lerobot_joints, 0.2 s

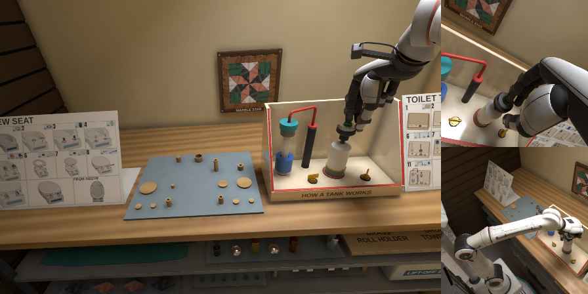R joints 25 -14 103 -6 63 -33, 530 -157 242, 3 1 -100, 98 -21 3, 26, tips 21 43 177, 34 89 178, 9 90 178, -14 57 94, -30 55 84. Torso joints 357. Base. Camera -14 215 531, 84 1 -54, -2 -100 -5
{"j1.pos": 24.8, "j2.pos": -14.1, "j3.pos": 103.0, "j4.pos": -6.4, "j5.pos": 63.0, "j6.pos": -33.1, "grip.pos": 19, "thumb_x.pos": 20.7, "thumb_y.pos": 42.5, "thumb_z.pos": 177.1, "index_x.pos": 33.6, "index_y.pos": 89.0, "index_z.pos": 178.2, "middle_x.pos": 9.1, "middle_y.pos": 90.4, "middle_z.pos": 177.8, "ring_x.pos": -14.4, "ring_y.pos": 57.3, "ring_z.pos": 93.6, "little_x.pos": -30.1, "little_y.pos": 55.3, "little_z.pos": 84.4, "t1.pos": 356.8, "forward.pos": 0.0, "left.pos": 0.0, "turn_left.pos": 0.0}

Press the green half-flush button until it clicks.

{"j1.pos": 24.4, "j2.pos": -13.1, "j3.pos": 101.7, "j4.pos": -8.2, "j5.pos": 65.0, "j6.pos": -32.9, "grip.pos": 21, "thumb_x.pos": 20.8, "thumb_y.pos": 42.4, "thumb_z.pos": 177.1, "index_x.pos": 34.6, "index_y.pos": 95.0, "index_z.pos": 179.2, "middle_x.pos": 9.1, "middle_y.pos": 91.0, "middle_z.pos": 177.9, "ring_x.pos": -14.5, "ring_y.pos": 57.3, "ring_z.pos": 93.8, "little_x.pos": -29.6, "little_y.pos": 55.3, "little_z.pos": 84.3, "t1.pos": 356.3, "forward.pos": 0.1, "left.pos": 0.1, "turn_left.pos": 0.0}
